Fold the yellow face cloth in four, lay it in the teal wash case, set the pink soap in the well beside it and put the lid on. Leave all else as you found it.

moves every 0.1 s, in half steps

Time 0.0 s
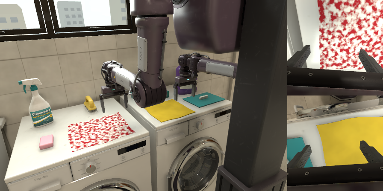C521 R554600491500600500409500459110e610549420 L457600462500600500409500459110e502548383

R501498498500500500491 L501498498500500500494
R506496500505496503500 L509494502504504501500
R514492506514490504483 L521486507511510501488
R531484514526482509500 L541474513521522502500
R547476520537472514500 L561460518534532503500
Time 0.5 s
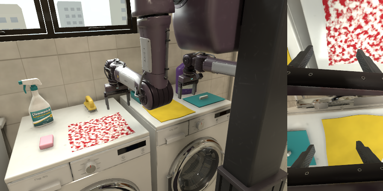C521 R559597494494599514414502450093e615548416 L463596465500599512404504472098e507549380

R540478516532476511500 L554464516530526504500
R518488505516490504500 L524482505513512502500
hold
R495500504500500500500 Le497500518
R496500501
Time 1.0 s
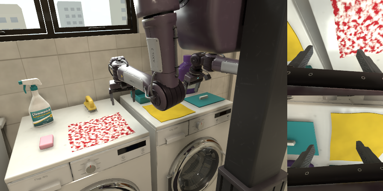C521 R562595496489596524418505443093e622547409 L468592467500598522402504481098e514548378

L501498496e496498516
Le493498519
Le491500519
Le489500520
R505496503504496501491 L507494502504504499494e496498516
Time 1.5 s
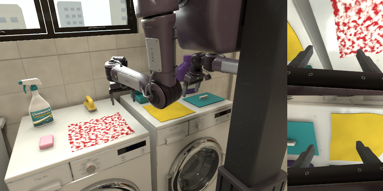C521 R563595496489596524418505443093e622547409 L469592466500597522402505481098e513548382

R525484514525482507500 L539474514523522502500e517498495
R548470522544468516485 L571450523540538503488e531500470
R560460522551462519500 L590440522547544503500
R557456519548460513500e509474437 L590438522547546503494
R539454514530460504500e520492490 L586442525547546503500
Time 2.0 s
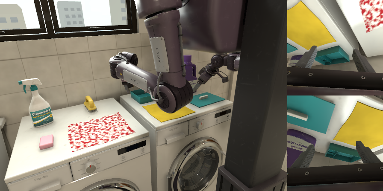C521 R575585501466579551438522424093e626541391 L489578472512582556402501519080e519548373

R519456509511462495500e520508532 L581446529545544504500
R505466503497470488500e522516560 L560460522534534503500
R499474496489480484500e520518577 L539472514521522502500
R496476495486484481500e513520596 L534476509515518502500
R494472493486484481500e535506623 L535476507515520502497
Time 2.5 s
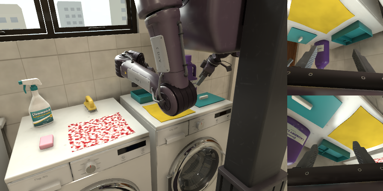C521 R576577502464585539461524411078e631544407 L504568478527567569411491544080e520547367

R495470497489484482500e582476647 L531480506514518504497
R498476499492486486500e612440651 L523486506506514505500
R503486495490490486500e605416640 L516492506500512506497
R502488493488492487500e573412623 L512494507498512507500e470506517
R500486494490492488500e544416604 L512494505497512505500e465504516
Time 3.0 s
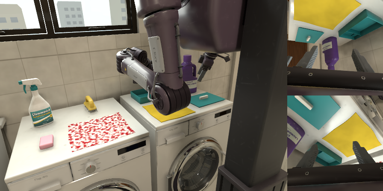C521 R576572501472592527475520405078e655528444 L510566480533567567418484555077e516548369

R498484494490490488500e527422592 L509494502497510505500e468506518
R498482494491490490500e513426582 L511492501498510507500e468504520
R501482496493490490500e505428574 L511492503498510507500e469504522
R501482496492490488500e497428568 L514494504496512507500e465502529
R503482495490490488500e489426563 L514496506493514510500e455498538
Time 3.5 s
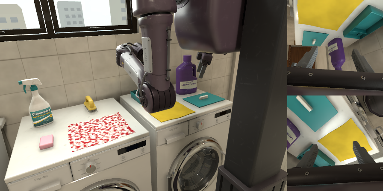C521 R576567500481597517487514402078e658507465 L513564482535571561426481564077e507549374

R500482494490490488500e484426559 L511496509491514511500e436496544
R498480494490490486500e476430555 L511494509491514511500e415490545
R498478494490488486500e473432550 L510494505491514511500e392478546
R498478494490488486500e471436544 L510494505491514511500e385464550
R498480494492490488500e469442536 L512496505489516513500e387450562
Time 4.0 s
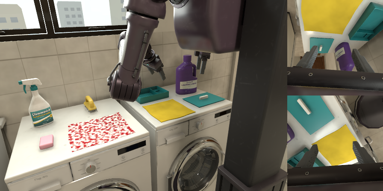C521 R576562499492600506498506400078e653488479 L517563485533580549438479576077e483544386

R501482496493490490500e471450529 L517494508486520517500e383424586
R501484496493492490500e471460523 L518494511483522520500e394400603
R501486496493492491500e473466520 L517494514483522520500e421388608
R501490498496494493500e479474514 L518492513481524520500e452382609
R501492498 L520490513479528523500e483376613
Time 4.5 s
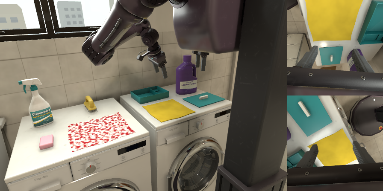C521 R576559499500600500505500400078e647477485 L521562489525593528460483590077e458517413

R501496496 L523488514480528524500e511376609
L523488516479530527500e539374605
L524486520475536530500e575364608
L519486522477534529500e592380588
L511486518483524521500e583418557
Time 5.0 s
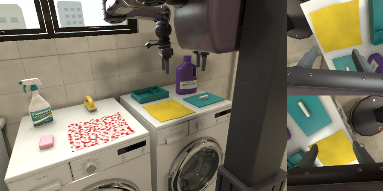C521 R576559499500600500505500400078e646477485 L527559495504600503491497600077e472483440

L506490507491512513500e554456528
L499494498497504505500
L496498495
hold
hold
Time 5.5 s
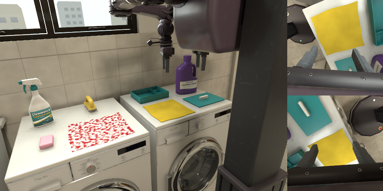C521 R576559498500600500505500400078e646477485 L527559496500600500494500600077e478477444

hold
hold
R503498495 L502498493
hold
hold
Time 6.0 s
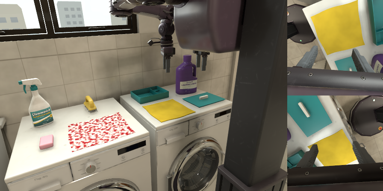C521 R577559498500600500505500400078e647477485 L528559496500600500494500600077e478477444

L499498496
hold
hold
B500496508
B501489522
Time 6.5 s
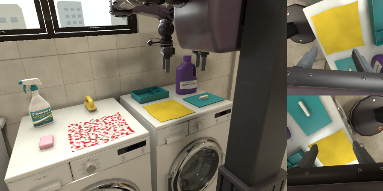C521 R575559499500600500507500400078e646477486 L527559495500600500493500600077e478477443

B502481538
B504474550
B505469560
B505467565
B504467566
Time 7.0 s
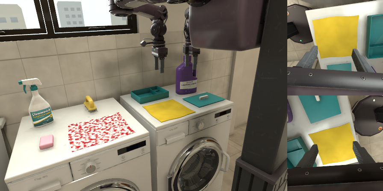C521 R563559508500600500528500404078e636477508 L517559495500600500471500596077e480477433

B504468562
B504472555
B503479543
B502487528
R498498494500500500500 B501494512
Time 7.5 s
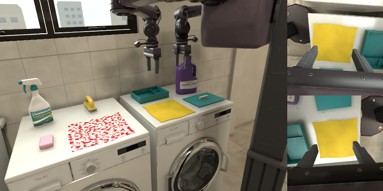C521 R552559513500600500544500410078e622477527 L509559492500600500456500590077e482477424

hold
hold
hold
hold
hold
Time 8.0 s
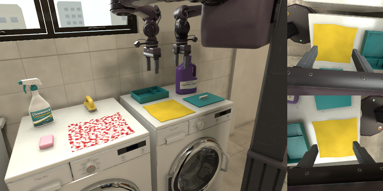C521 R552559512500600500544500410078e622477528 L509559491500600500456500590077e483477424

hold
hold
hold
hold
hold
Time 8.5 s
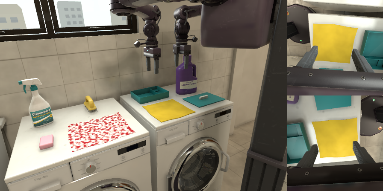C521 R552559512500600500544500410078e622477528 L509559491500600500456500590077e483477424

R501506498e498506501 L501506496e504506505
R501518498e496522501 L501518498e506520505
R501532498e496534501 L501532498e503534503
R499544498e494542502 L499544496e503544503
R499552496e494550500 L499554496e503552503
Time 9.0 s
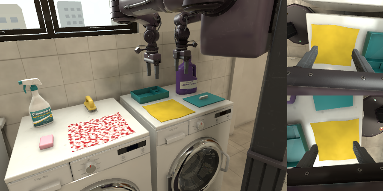C521 R552568513500600500544500410078e622483528 L509568491500600500456500590077e483484424

R499548496e496548501 L499548496e503548503
R499542496e496544501 L501542496e503544503
R501540496e496544501 L501540496e503544503
R501542496e496546501 L501542496e503546503
R501540498e496544501 L501540496e503544503
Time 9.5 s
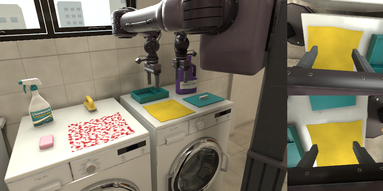C521 R552581512500600500544500410078e622496528 L509581491500600500456500590077e483497424

R499538498e496544501 L501540496e503542503
R499532498e498540501 L499532498e503540503
R501520496e498530501 L499520498e503528503
hold
hold
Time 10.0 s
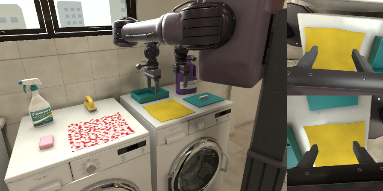C521 R552587512500600500544500410078e622505528 L509586492500600500456500590077e483505424

hold
hold
hold
R499516498e494498500 L501514496e504500507
R501534498e492494500 L501534496e507496509
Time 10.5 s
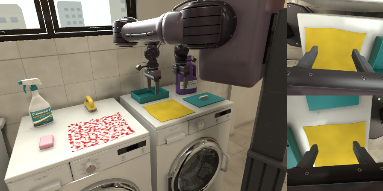C521 R552589512500600500544500410078e621504528 L509589491500600500456500590077e483505424

R501558498e484496501 L499558496e510498514
R502580499e484512501 L497580497e515506516
R504590501e479528500 L497592497500502500500e521524515
R504590499e479538498 L497590497
R503578497500502500500e484544496 L499578496
